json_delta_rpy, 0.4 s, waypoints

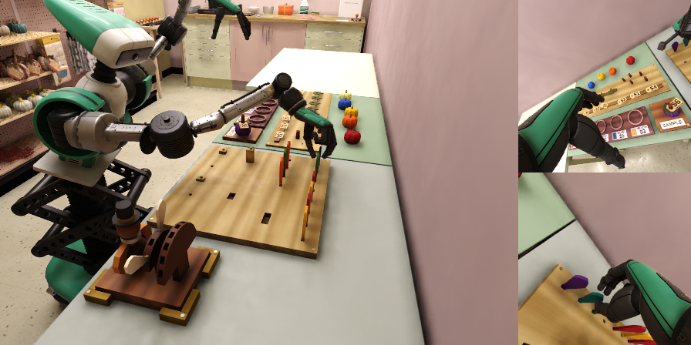R 792 -216 62, 5 -37 -93, 96 -24 15, 17, tips 15 31 125, 24 63 125, 6 62 126, -10 40 66, -22 39 60. L 520 196 312, 0 0 -100, -100 0 0, 96, tips 15 12 123, 21 -106 124, 4 -106 125, -13 -107 122, -28 -104 102. Base. Camera 602 -1051 502, 2 86 -52, 100 -1 2

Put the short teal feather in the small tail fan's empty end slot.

{"right": {"position": {"x": 0.0, "y": 0.1, "z": -11.5}, "rotation": {"roll": 0.1, "pitch": 0.0, "yaw": 0.0}, "grip": 0.02, "thumb": {"thumb_x": 0.1, "thumb_y": 8.9, "thumb_z": -0.9}, "index": {"index_x": 0.0, "index_y": -6.7, "index_z": 0.1}, "middle": {"middle_x": 0.0, "middle_y": -9.2, "middle_z": -0.9}, "ring": {"ring_x": 0.0, "ring_y": 0.0, "ring_z": 0.2}, "little": {"little_x": 0.4, "little_y": 0.1, "little_z": -0.5}}, "left": {"position": {"x": -0.2, "y": -0.2, "z": 0.2}}}
